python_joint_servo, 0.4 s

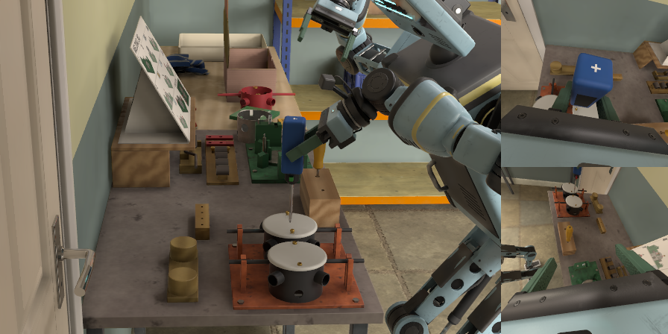R joints 65 80 23 134 -55 85 -24, 324 -281 1171, 45 62 -64, 89 -24 40, 110. L joints 138 64 -86 130 -111 65 52, 531 212 1085, 74 -28 -61, -36 -93 0, 42. Torso joints 364. Camera 950 1637 1630, -21 -91 -37, -98 22 2
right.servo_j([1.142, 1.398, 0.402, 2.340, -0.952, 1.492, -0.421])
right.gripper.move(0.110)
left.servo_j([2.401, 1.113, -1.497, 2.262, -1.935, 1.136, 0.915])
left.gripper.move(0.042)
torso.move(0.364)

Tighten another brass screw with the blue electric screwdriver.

right.servo_j([1.141, 1.396, 0.404, 2.340, -0.952, 1.494, -0.420])
left.servo_j([2.385, 1.133, -1.500, 2.293, -1.958, 1.130, 0.930])
left.gripper.move(0.031)
